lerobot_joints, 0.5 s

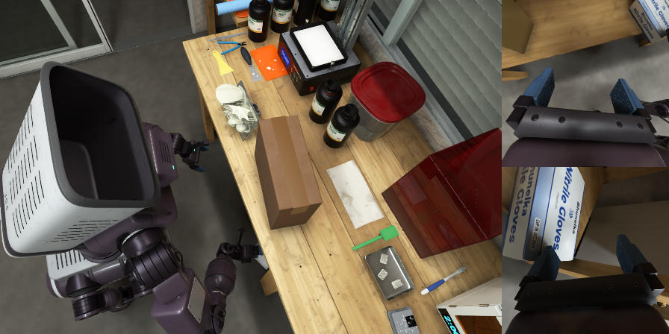R joints 51 41 -56 84 -54 -67 31, 612 -237 369, 89 -25 -39, 37 -14 92, 94. L joints 16 35 -11 137 9 -59 14, 495 216 556, 56 -23 -80, -40 -91 -2, 94. Torso joints 12. Camera 415 -428 1898, 18 36 -91, 93 -36 5
{"right_j1.pos": 50.7, "right_j2.pos": 41.0, "right_j3.pos": -56.5, "right_j4.pos": 84.0, "right_j5.pos": -54.2, "right_j6.pos": -67.3, "right_j7.pos": 30.9, "right_grip.pos": 100, "left_j1.pos": 16.1, "left_j2.pos": 35.4, "left_j3.pos": -11.4, "left_j4.pos": 136.8, "left_j5.pos": 9.5, "left_j6.pos": -59.0, "left_j7.pos": 13.6, "left_grip.pos": 100, "t1.pos": 11.6}

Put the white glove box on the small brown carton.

{"right_j1.pos": 46.9, "right_j2.pos": 45.3, "right_j3.pos": -61.3, "right_j4.pos": 84.9, "right_j5.pos": -66.0, "right_j6.pos": -66.1, "right_j7.pos": 39.6, "right_grip.pos": 100, "left_j1.pos": 16.1, "left_j2.pos": 35.3, "left_j3.pos": -11.5, "left_j4.pos": 136.7, "left_j5.pos": 9.4, "left_j6.pos": -58.9, "left_j7.pos": 13.6, "left_grip.pos": 100, "t1.pos": 11.8}
